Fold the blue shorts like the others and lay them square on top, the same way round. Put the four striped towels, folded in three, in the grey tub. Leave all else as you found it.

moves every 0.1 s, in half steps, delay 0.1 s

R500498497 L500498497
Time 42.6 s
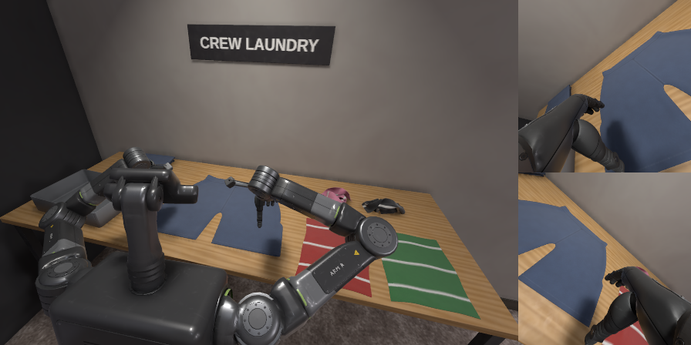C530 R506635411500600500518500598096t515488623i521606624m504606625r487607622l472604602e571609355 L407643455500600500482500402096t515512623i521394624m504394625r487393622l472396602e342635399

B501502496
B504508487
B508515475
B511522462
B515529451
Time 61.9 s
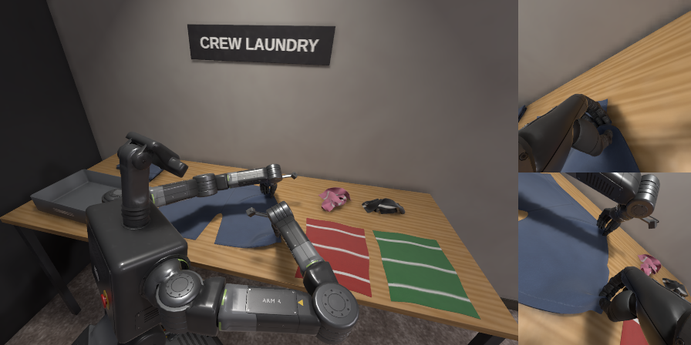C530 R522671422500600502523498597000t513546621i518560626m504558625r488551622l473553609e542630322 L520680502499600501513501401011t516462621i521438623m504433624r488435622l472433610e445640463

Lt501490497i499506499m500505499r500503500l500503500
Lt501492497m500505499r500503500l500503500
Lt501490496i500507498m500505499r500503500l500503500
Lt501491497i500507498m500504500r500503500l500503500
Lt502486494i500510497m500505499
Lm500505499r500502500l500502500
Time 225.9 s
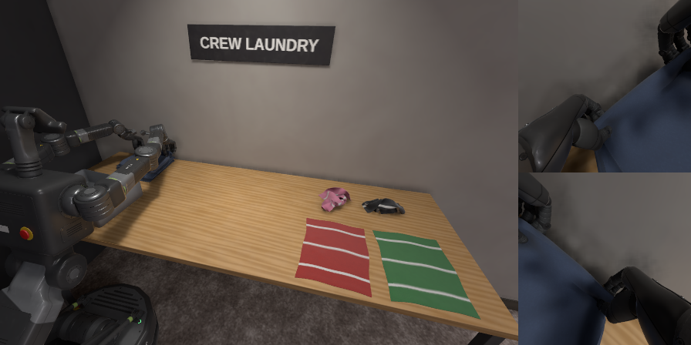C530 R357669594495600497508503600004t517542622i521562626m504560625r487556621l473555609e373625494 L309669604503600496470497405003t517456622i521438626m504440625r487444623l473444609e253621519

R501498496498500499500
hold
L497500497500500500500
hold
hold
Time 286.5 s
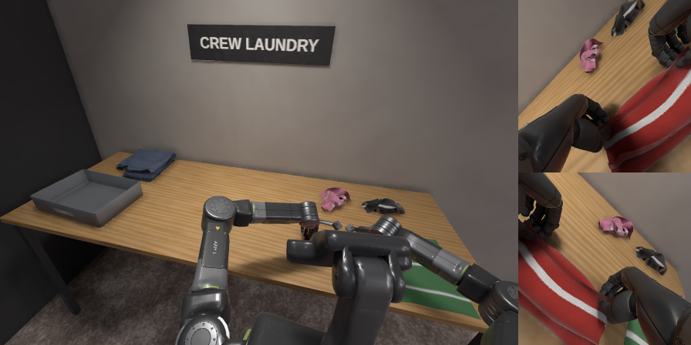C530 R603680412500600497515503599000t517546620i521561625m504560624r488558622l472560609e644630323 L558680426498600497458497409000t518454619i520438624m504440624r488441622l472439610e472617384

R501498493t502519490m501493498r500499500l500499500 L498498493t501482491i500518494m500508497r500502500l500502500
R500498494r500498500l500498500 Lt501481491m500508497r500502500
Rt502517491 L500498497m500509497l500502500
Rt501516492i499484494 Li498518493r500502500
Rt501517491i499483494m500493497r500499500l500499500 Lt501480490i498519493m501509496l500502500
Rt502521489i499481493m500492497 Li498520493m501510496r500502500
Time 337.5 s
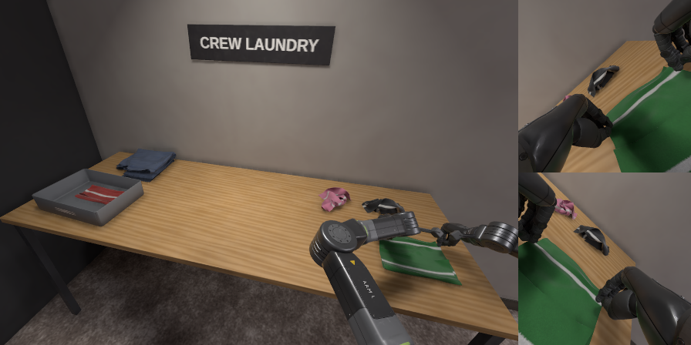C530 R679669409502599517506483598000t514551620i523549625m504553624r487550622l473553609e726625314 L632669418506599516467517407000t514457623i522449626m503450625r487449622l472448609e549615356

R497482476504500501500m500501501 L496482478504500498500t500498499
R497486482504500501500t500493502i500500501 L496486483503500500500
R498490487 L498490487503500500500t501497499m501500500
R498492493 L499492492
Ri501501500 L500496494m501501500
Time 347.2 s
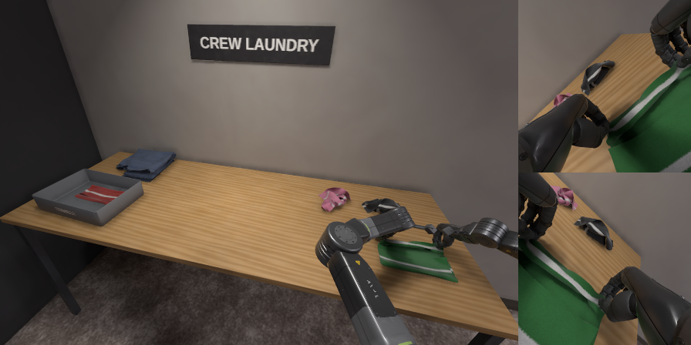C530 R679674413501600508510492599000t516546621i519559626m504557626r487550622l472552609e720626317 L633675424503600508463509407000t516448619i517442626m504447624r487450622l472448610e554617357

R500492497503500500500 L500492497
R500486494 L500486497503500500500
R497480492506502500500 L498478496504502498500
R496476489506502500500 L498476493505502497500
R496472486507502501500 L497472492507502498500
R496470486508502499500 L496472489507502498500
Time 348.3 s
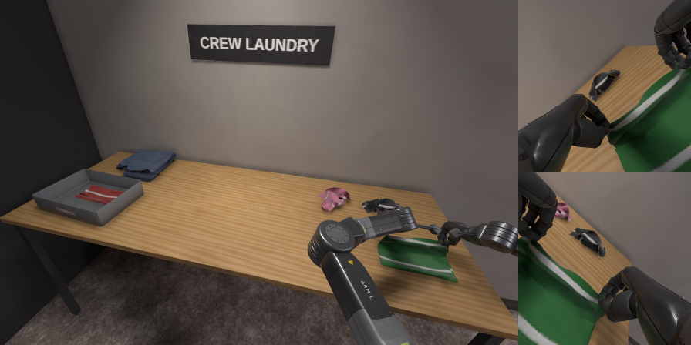C530 R678666408502598519512481598000t516546621i519559626m504557626r487550622l472552609e726623313 L632666421507598518462519409000t516448619i517442626m504447624r487450622l472448610e547614355

R494508473507500498500 L494510473507500498500e483502496
R495512472508500499500 L494512471507500495500e478508494
R494514471508500499500 L492512469507500495500
R494514471508500499500 L492514469508500497500
R492516472506500500500 L492516472507500498500
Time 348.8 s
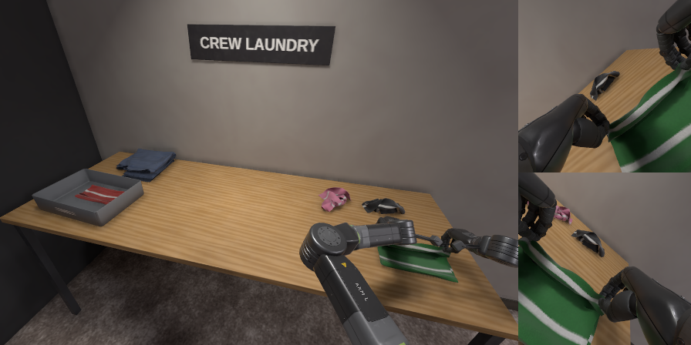C530 R676669402503596526511474596000t516546621i519559626m504557626r487550622l472552609e730625310 L630669415510596524463527411000t516448619i517442626m504447624r487450622l472448610e542616354

R495516475506500500500 L494516473506500500500
R494516476506500500500 L493514475504500498500
R494514476506500500500 L494516476504500498500
R494514476504500498500 L494514476504500498500
R496514478504500498500 L496514478504500498500
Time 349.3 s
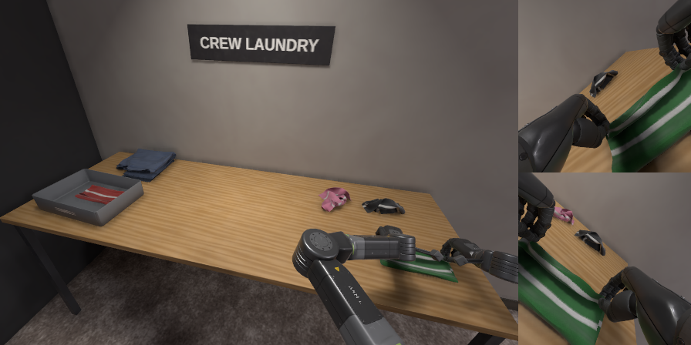C530 R674673396504595531511468594000t516546621i519559626m504557626r487550622l472552609e733629308 L628673408512595529464532412000t516448619i517442626m504447624r487450622l472448610e538620353

R495512482 L496510483
R498508487 L498508487501500498500
R499504492502500501500 L498506490
R500502494
hold
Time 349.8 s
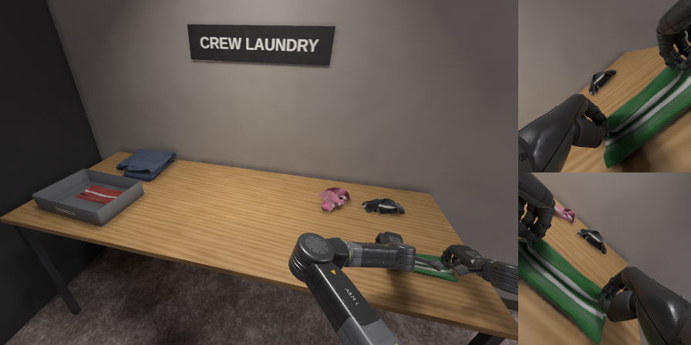C530 R674676392504594533511466593000t516546621i519559626m504557626r487550622l472552609e734631307 L627676405513594531464534413000t516448619i517442626m504447624r487450622l472448610e536622352

hold
R500498497498500499500 L500496497499500502500
R500496497496500499500 L500496497496500502500
R500496497492500501500t502518492i501482493m501492496r500502500l500502500 L500496497492500503500t502489494i503517493m500504498r500499500l500498500
R498494496487500502500t500502499i502492497m501498498r500506500l500505500 L501496496489500506500t500504502i504509497m500498500r500494500l500495500e510480504
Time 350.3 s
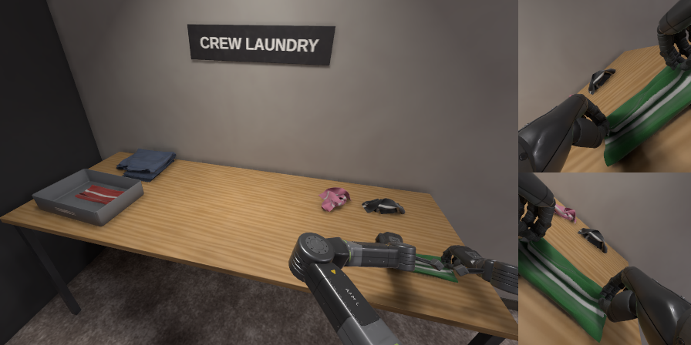C530 R674676391504595532511468594000t516546621i519559626m504557626r487550622l472552609e734631307 L627676404512595529464532412000t516448619i517442626m504447624r487450622l472448610e536622352

R497494495485500502500t499490502i502499499m500502499r500508500l500509500e493480508 L501494493486500507500t499516505i503500499m500494501r500493500l500490500
R498494493482500503500t499489502r500507500l500505500 L501494493483500507500t499517506i501500500m500494502r500493500l499493500
R497494492479500503500t499485503i501504500m500506500r500507500l501506500 L498492493481500507500t499518504i500495500m500492502r500492500l500492500
R498494490477500502500t499493501i500504500m500503500r500504500l501504500 L498494490479500509500t500507501i501497500m500497500r500496500l501497500
R498494490477500502500t500494500i500506500m500505500r500506500l500507500 L499494489479500509500t500506500i501494500m500494500r500494500l501494500
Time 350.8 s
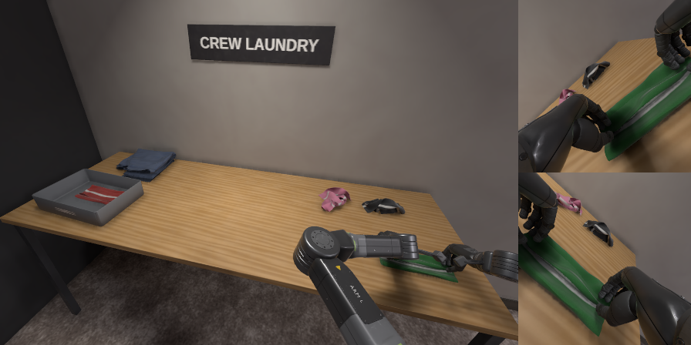C530 R673676390502599516512484598013t515532624i521560625m504561625r487560621l472561609e732627308 L627676403506599515462516409012t515467625i520440625m504440626r487439622l472437610e538617353

R498496487479500503500t500499500i500503500m500502500r500503500l500504500 L501496487479500509500t500501500i500498500m500499500r500499500l500499500
R496498486479500503500t500495500i500505500m500505500r500506500l500506500 L498498485479500509500t500505500i500494500m500494500r500494500l500494500
R496498483479500503500t500497500i500503500r500503500l500503500 L496498483479500509500t500502500i500498500m500498500r500498500l500498500
R496496480482500503500t500495500i500505500m500506500r500505500l500506500 L494496479483500507500t500506500i500494500m500494500r500494500l500494499e510486501
R493496475486500501500t500498500i500502500m500502500r500502500l500502500 L494496476486500507500t500502500i500498500m500498500r500498500l500499500
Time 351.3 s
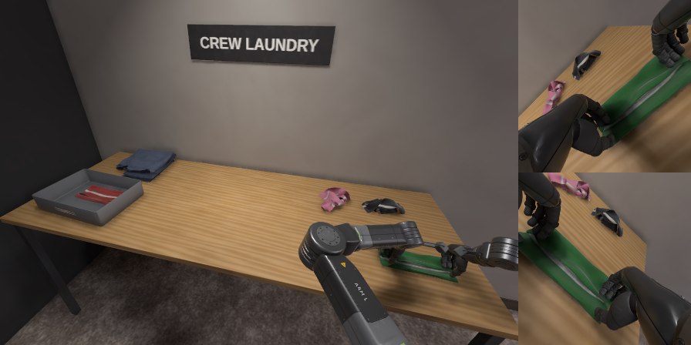C530 R672676386500600498512502599024t515527624i521566625m504566625r487567621l473568609e730624310 L626676399500600498462498408022t515471625i521435625m504435625r487434622l472432610e542614353

R494496471490500499500t500496500i500504500m500503500r500504500l500504500 L492496469490500505500t500505500i500495500m500495500r500495500l500495500
R492496467492500501500m500502500 L492496467495500503500t500502500i500499500m500499500r500499500l500498500
R492496464t500497500i500503500m500503500r500503500l500503500 L491494465496500502500t500504500i500497500m500497500r500497500l500496500
R491494465497500500500t500497500i500502500m500503500r500502500l500502500 L492494464t500502500l500498500
R492492472 L494492471t500503500i500497500m500497500r500497500l500498500
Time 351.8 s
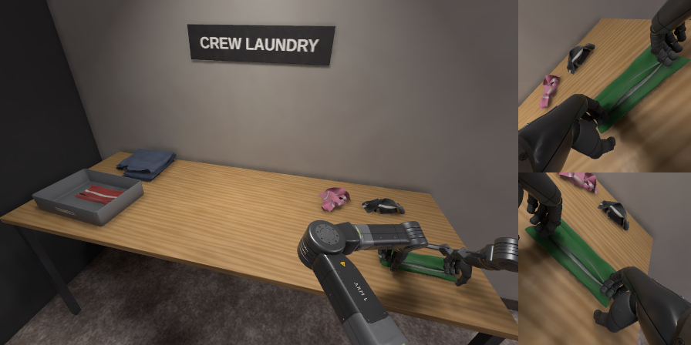C530 R670675378499599489512511599034t515523624i521571625m504571625r487572622l472574610e730622310 L624675391496599490462489408032t515477625i521430625m504430625r487429622l472427609e540612352

R496488483i500501500l500501500 L496488483l500499500
R500478494503500500500 L498478496501500498500
R502468501506500500500 L502470501504500498500
R502466504508500499500 L502468504507500498500
R502472507508500499500r500501500l500501500 L502472507508500497500l500499500e498486496
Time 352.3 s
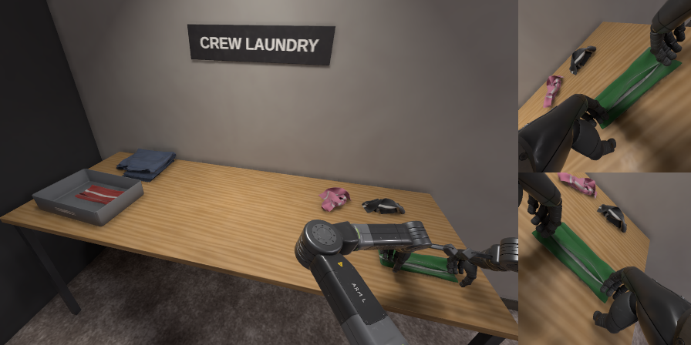C530 R669670375499600491512509599037t515521624i521572625m504573625r487573622l472575610e731620308 L623670388497600492462491408037t514479625i521427625m504427625r487427622l472425609e538610351

R504480511506500500500 L504478511507500498500
R507484517506500500500 L504482517505500497500
R506486521506500500500 L506486521504500498500
R506488524506500500500 L506490524504500498500
R508490528 L509490526504500498500
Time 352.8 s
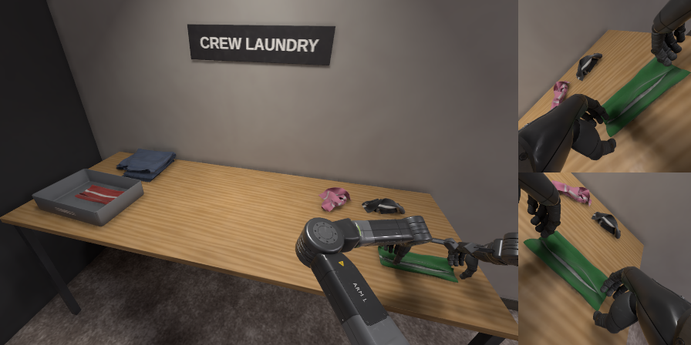C530 R670666380500600497512503599037t515521624i521572625m504573625r487574622l472576610e731619308 L624666393499600497462497408037t515479625i521427625m504427625r487427622l472424609e538608351

R508492531504500498500i500501500 L509490529504500498500i500499500m500499500r500499500
R509494529504500498500 L508492531504500498500
R507494525 L506496527
R505496518 L506496521503500500500
R504496514502500501500 L505496512
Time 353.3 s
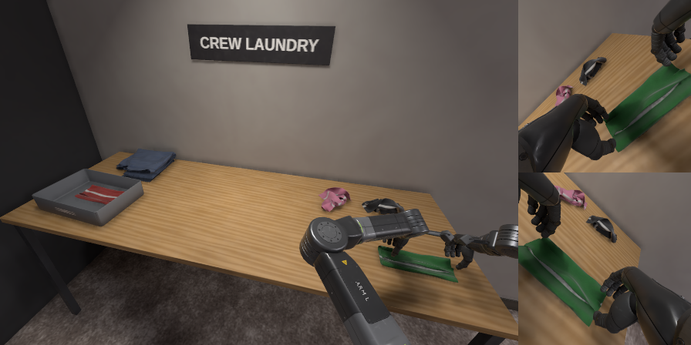C530 R672664388500600499512501599037t515521624i521573625m504573625r487574622l472576610e729619310 L626665401500600499462499408038t515479625i521427625m504426625r487426622l472424609e541609352

L502498507
R502498501
hold
hold
hold
R502500501496500499500 L502500501496500502500
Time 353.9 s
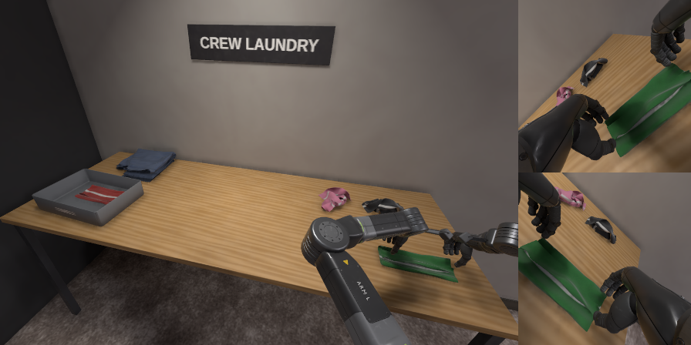C530 R673665390500600500512501599037t515521624i521573625m504573625r487574622l472576610e729619311 L627665402500600500462500408038t515479625i521427625m504426625r487426622l472424609e542609353

R500504506489500501500 L503504505490500505500
R501510511483500501500 L505510510483500507500
R501514514479500503500 L505514512479500509500e536500510
R501518514478500504500 L505516512476500509500
R501520511478500504500 L505520510479500509500
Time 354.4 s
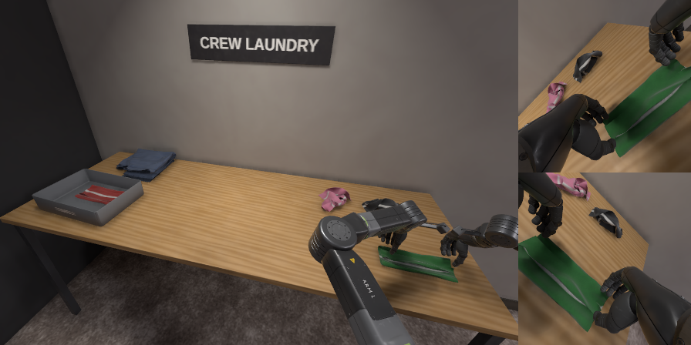C530 R673667392498599486512514598037t515521624i521573625m504573625r487574622l472576610e725619314 L627667405495599487462486409038t515479625i521427625m504426625r487426622l472424609e548610354

R502526507483500501500 L503526505486500507500
R500526503492500501500 L502526501492500503500
R500526497 L500526497
R498526493 L498526493
R499520489 L498520487
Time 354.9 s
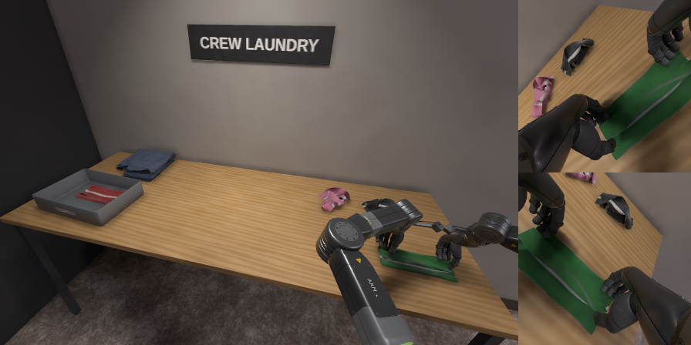C530 R673674393497597476512524596037t515521624i521573625m504573625r487574622l472576610e720622317 L628675405491597477463475410038t515479625i521427625m504426625r487426622l472424609e553613356

R498512485 L496512486
R494504476 L496504478
R492500469 L492500469
R494498468 L491498468
R492498469 L492498469e486494495
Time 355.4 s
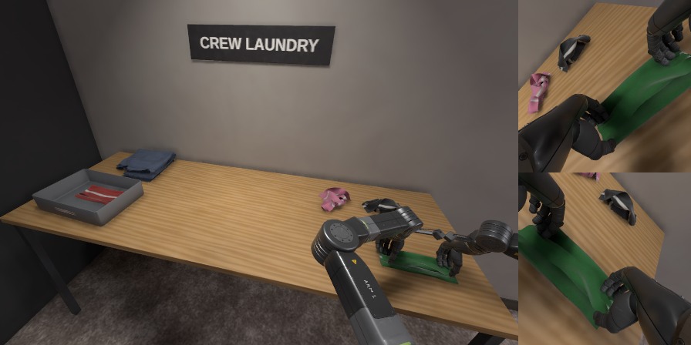C530 R672677388497597476512524596037t515521624i521573625m504573625r487574622l472576610e723624316 L626677400491597478463476410038t515479625i521427625m504426625r487426622l472424609e550614356

R491498471 L494498471e488490495
R494496471 L494496471
R494496471 L494496471
R494496471 L492494469
R494494471 L494494471
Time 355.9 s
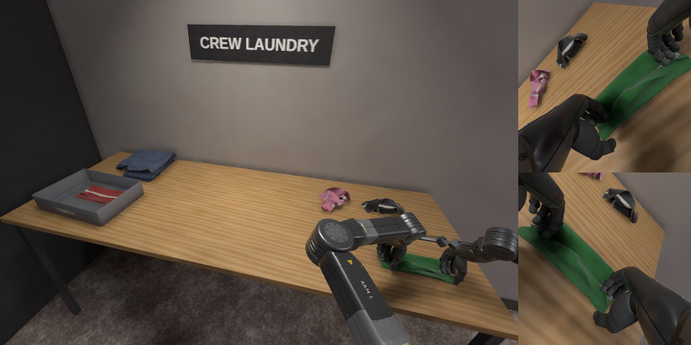C530 R670677380497597476512524596037t515521624i521573625m504573625r487574622l472576610e726623313 L625677393491597478463476410038t515479625i521427625m504426625r487426622l472424609e546612354

R494492471 L492494472
R491492471 L492492469
R492492469 L492492469
R492492469 L492492469
R494490471 L492490472
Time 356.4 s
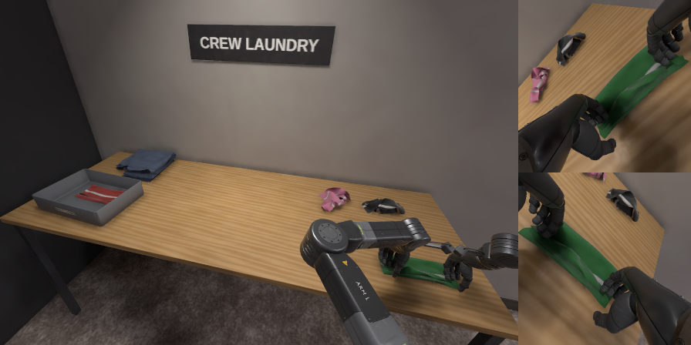C530 R668676373497597476512524596037t515521624i521573625m504573625r487574622l472576610e729623311 L623676386491597478463476410038t515479625i521427625m504426625r487426622l472424609e542611353

R494486476501500498500 L494484476503500500500
R496480483504500498500 L497480482504500498500
R498474487508500499500 L498474487507500498500
R498470490511500499500 L498470490510500495500e489484491
R500474494508500499500 L500472494510502495500
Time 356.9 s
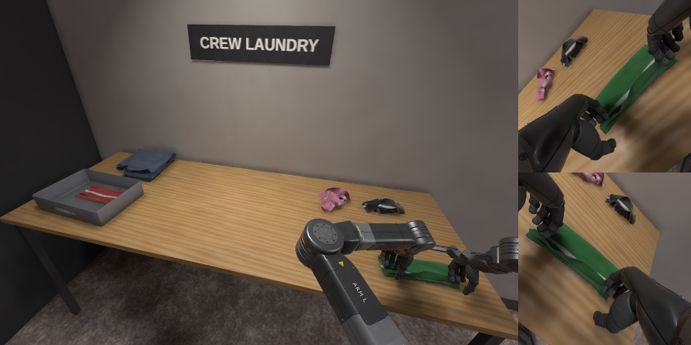C530 R667671369498598481512519597037t515521624i521573625m504573625r487574622l472576610e731621309 L621671381492598482463480409038t515479625i521427625m504426625r487426622l472424609e539609351

R500480497508498499500 L501478498508502497500
R502486504507500498500 L502486504507500498500
R505486510507500498500 L502486510507500498500
R504486514506500500500 L502486513507500498500
R504486517507500501500 L504488517505500497500
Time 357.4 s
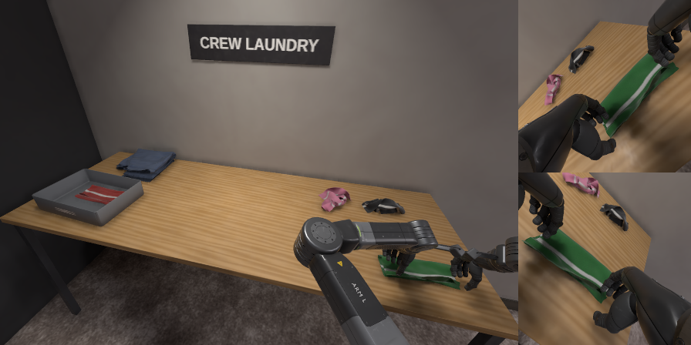C530 R667667370499599487512513598037t515521624i521573625m504573625r487574622l472576610e732618308 L622667383495599489461488409038t515479625i521427625m504426625r487426622l472424609e537607350

R506488521508500499500 L507488522505500497500
R509490526 L508490528505500497500
R509492532506500500500 L508492531507500498500
R509492535506500500500 L508494533
R509494532 L509494532503500500500
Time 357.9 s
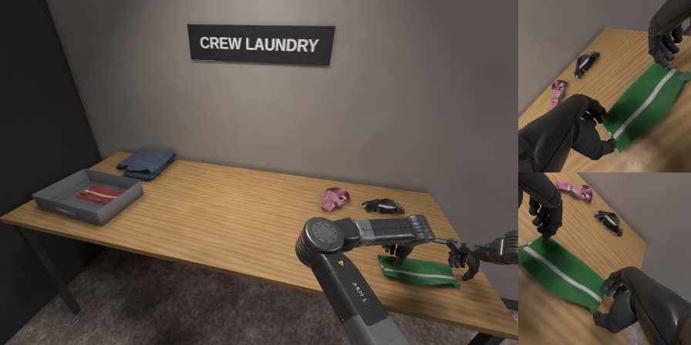C530 R669665378499600493512507599037t515521624i521573625m504573625r487574622l472576610e731618309 L624665390497600494461493408038t515479625i521427625m504426625r487426622l472424609e538607350

R509496529503500500500 L509494529e516498506
R507496522 L507496522503500497500e510498504
R504496517 L504496517
R501496508
L502498501502500501500
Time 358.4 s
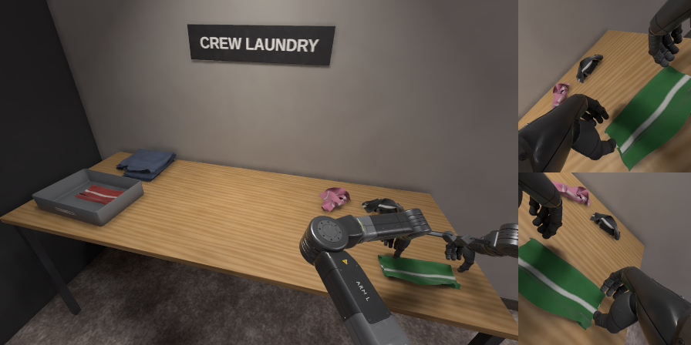C530 R671664384499600494512506599037t515521624i521573625m504573625r487574622l472576610e729618310 L625664397498600495461495408038t515479625i521427625m504426625r487426622l472424609e541607351

L501498498
hold
hold
R502500504503498500500 L502500501500498500500
R502502513 L502502504501496498500
R503508521500496500500 L503508508501496498500
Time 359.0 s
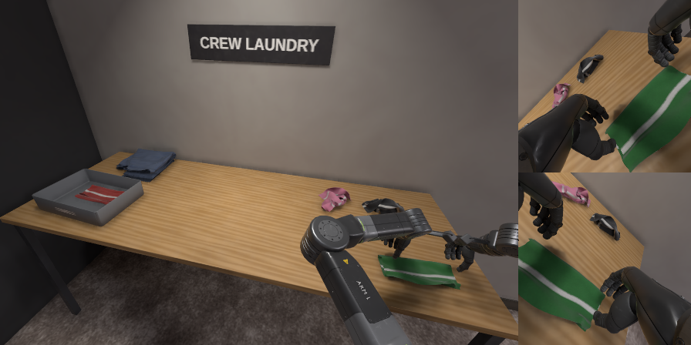C530 R671664385499600495511505599037t515521624i521573625m504573625r487574622l472576610e729619311 L626664397498600495462495408038t515479625i521427625m504426625r487426622l472424609e542607352

R502512525500494500500 L504510514501494498500
R503516530503492500500 L505516515503492500500
R503520530503492500500 L505520515503492500500
R502524523 L505526510
R501528514502498501500 L502526507500496500500
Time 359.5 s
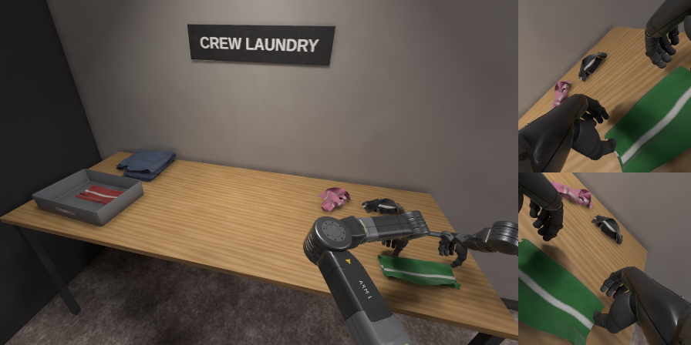C530 R672668392500600496506504600037t515521624i521573625m504573625r487574622l472576610e727621313 L627668401499600497467496406038t515479625i521427625m504426625r487426622l472424609e544610353

R502532504 L502530501500498500500
R503532500 L501532498
R501530498501500498500 L500532497
R500528497e497508503 L500528497e505510504
R498522499 L500522497
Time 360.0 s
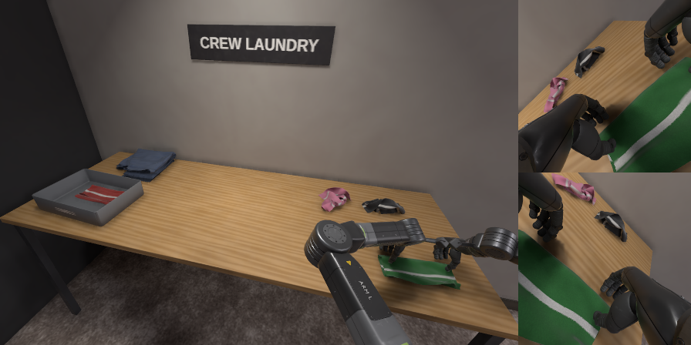C530 R672677394500600496505504600037t515521624i521573625m504573625r487574622l472576610e726626313 L627677402499600497468496405038t515479625i521427625m504426625r487426622l472424609e545614355

R500514497 L500514497
R500506497
Lt501501500
L500504500
Rt501499500
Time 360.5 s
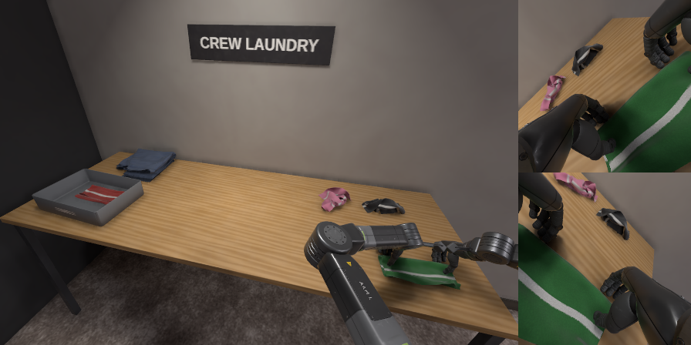C530 R672680394500600497505503600037t514521624i521573625m504573625r487574622l472576610e726627314 L627680402499600497468497405037t514479624i521427625m504426625r487426622l472424609e546615355

hold
Rt501499501
Lt502501500
Rt501501500r500496500l500496500 L498504496t501498500i500501500m500501500r500505500l500505500
R500504494t501507499i500496500m500498500r500494500l500494500 Lt501493499i500503500m500502500r500506500
Rt502515497i500492499m500496500 L498504493t502485497i500507499m500504499
R501502493t501503500i500497500r500499500l500499500 L497504492t503475493i499513497m500506498l500502500
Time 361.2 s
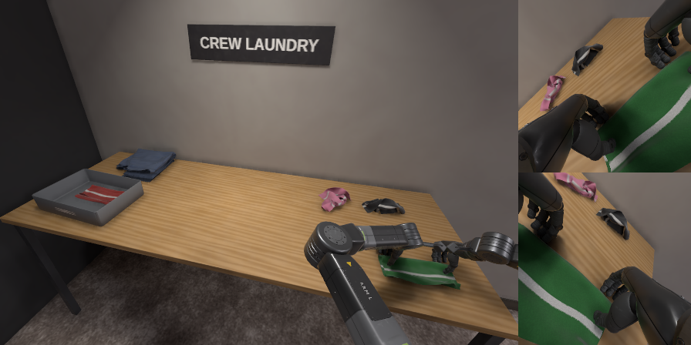C530 R672680394500600497505503600034t514523624i521571625m504572625r487569622l472571610e726627314 L627680402499600497468497405034t514477624i521428625m504428625r487431622l472429609e546615355

R501502493m500499500r500498500l500499500 L497502492t503477493i499513497m500507498r500502500l500503500
R501500493t501508498i500495499m500498499r500497500l500497500 L498500493t502477491i499514496m500508498r500503500l500504500
R499500492t502520493i499488497m500494498 L498498493i500510497m500508499r500505500l500505500
R501500490t503529488i499483495m501491497r500497500l500497500 L498498493t501490497i500509498r500505500
R501500490i499486496m501492498r500497500l500497500 L497498492t501490496i500510497m500505499r500505500l501504500
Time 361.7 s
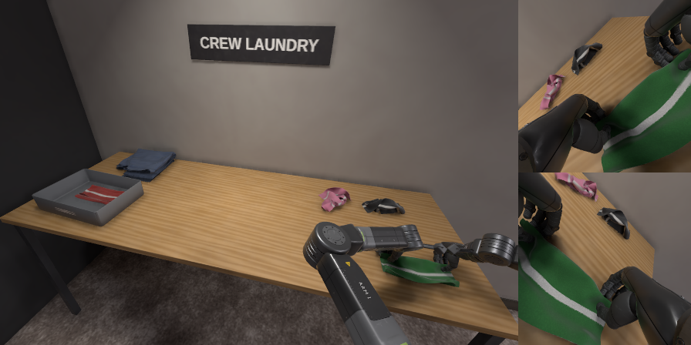C530 R672680393500600497505503600008t517541620i521561623m504566623r487565622l472568610e727627313 L627681401499600497468497405001t517454618i520439623m504438623r487436622l472434610e545615355

R501498493t502515494m500494499r500497500l500496500 L497498492t500491497i500510498r500504500l501504500
R501498493t502515494i500487496m500494499r500496500 L498498493t500490496i500512497m500505499r500503500l500504500
R501498493i500486495m500494499l500497500 L498498493
R499500492t502516492i500484495m500493498r500496500l500497500 Lt501485493i500515495m500506499r500502500l500502500
Rt501517492m500493498r500497500l501496500 L498498493r500503500l500502500
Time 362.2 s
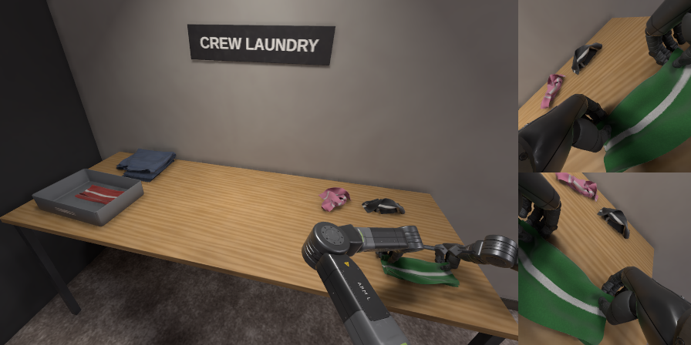C530 R672680391500600497505503600000t517546619i521561624m504561624r487560622l472563610e728626312 L626680399499600497468497405000t518455620i521439624m504440624r487441622l472439609e544615354

R501498493i499483494r500497500 L498498493t501481491i499517494m500507498
R501498493t501518491i499483494m501493498l500498500 L498498493t501480490l500502500
Rt501519490i499482493m501492497r500498500l500498500 Li499518493m501507497r500502499
R501500496 Lt501481490i499518493m501507497l500502500
Rm500492497r500498500 Li499519493r500502500
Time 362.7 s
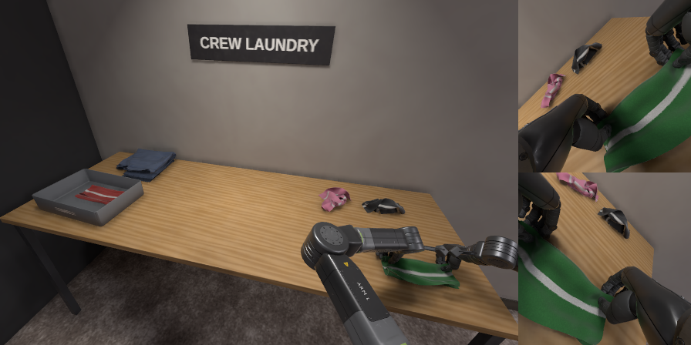C530 R672680390500600497505503600000t518546620i521561625m505560624r487557622l472558610e728626312 L626680398499600497468497405000t518454620i521439625m504441624r487444622l472442610e543615354

Ri499481493 L500498497t501480489m500508497
R500500497t501520490l500499500 Lt501479489
Rm500492497 Li499520493l500501500
Ri498481493r500499500
Rt501521489i498480492m500491496r500498500l500499500 Lt501478488i499520492m501508496r500501500
L500500497i498521492l500501500
Rl500499500 Lm501509497
hold
Lr500501500
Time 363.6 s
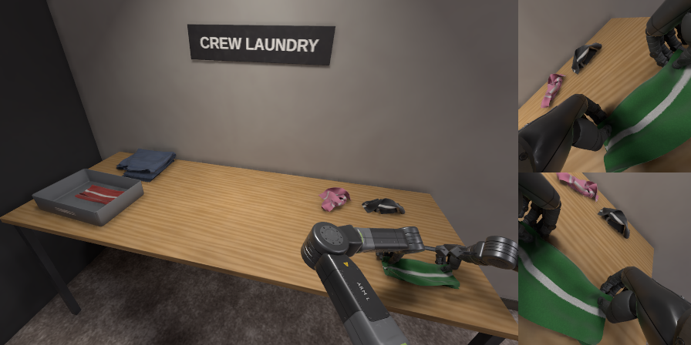C530 R672680390500600497505503600000t519546620i523561626m504558624r487554622l472556610e728626312 L626680398499600497468497405000t518454620i519440626m505443624r487446622l472444610e543615354

Lt502477488m500508496l500501500
Lr500501500
hold
Rt501522489 Lt502476488i502521491m500508496r500501500
hold
Ri497479492l500499500
R501498496t501522488m501491496r500499500 L500498497i497522491m501509496
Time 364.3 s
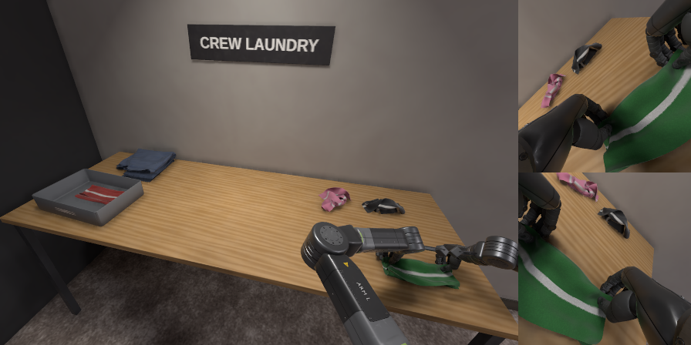C530 R672680390500600497505503600000t519547621i523561626m504559625r487554622l472556610e728626312 L626680398499600497468497405000t520454621i522439626m504444625r487448622l472446609e543615354

R501492493 L498494493l501501500
R499486489m501490496 L498486487503500500500i498523491
R498478485503500500500i496478491r500499500 L496478483r500501500
R496470480t500523488l500499500 L496468480503500500500t500477487
R496460478504500501500 L498460477504500498500m500507497l500501500e491480492
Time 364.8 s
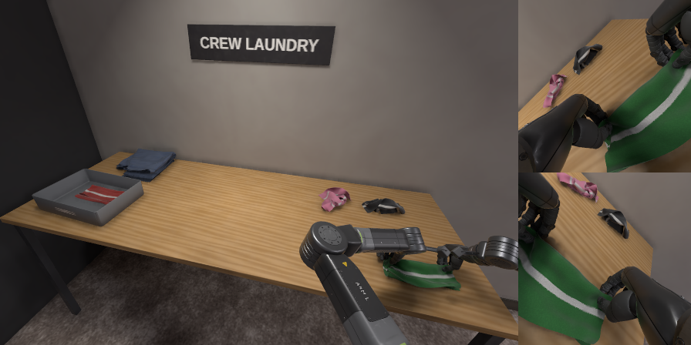C530 R672678388500600497505503600000t519547621i522561626m504557624r487553622l472555610e729625311 L625678396499600498468498405000t521453621i522439626m505446624r487448622l473446610e542614353

R497454476506500500500 L497456476504500498500t498476487e492474491
R498452477506500500500i503477491 L496452478504500498500
R497454479506500500500r500499500 L496452480504500498500i497524491r500501500
R496450483506500500500 L498450485506500500500i496524490
R496448486506500500500m500492496 L499450486507500498500t497475486m500506497l500501500
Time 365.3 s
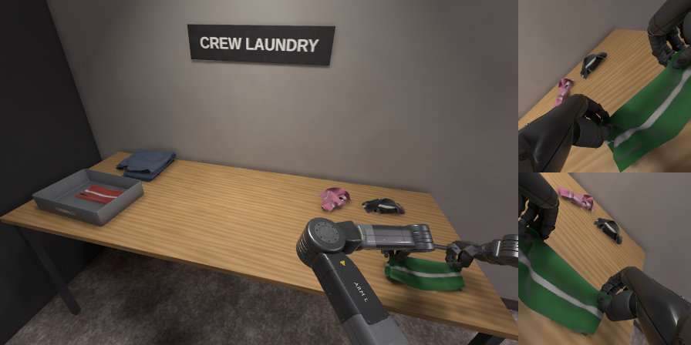C530 R671667383500600502505498600000t521547621i523561626m504556625r487552622l472554610e732620308 L624667391501600502468502405000t523453621i526439627m504448624r487449622l473447610e539608351

R498448490t498523487 L499450489i488520492m500507497r500501500
R498450493503500500500 L499448492504500498500
R500450497506498500500l500499500 L500450497t500475486i490521491m501506497e499478492
R500450500 L500450500504500498500i493523490r500501500l500501500e499478492
R502450501503500500500 L500450503e499478492
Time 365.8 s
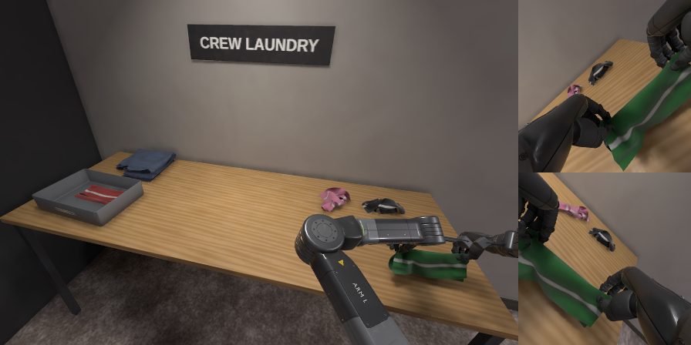C530 R670654381500600506504494600000t522547621i524561626m504555624r487552622l472554610e733614306 L624654389502600506468506405000t518452621i526440627m503449623r487450622l473448610e537603348

R502450504503500500500 L500448503503500500500m501506497
R502450504503500500500 L500448506503500500500
R503450508503500500500 L502450507503500500500
R502448513503500500500 L504450511
R504450514 L502452513503500500500
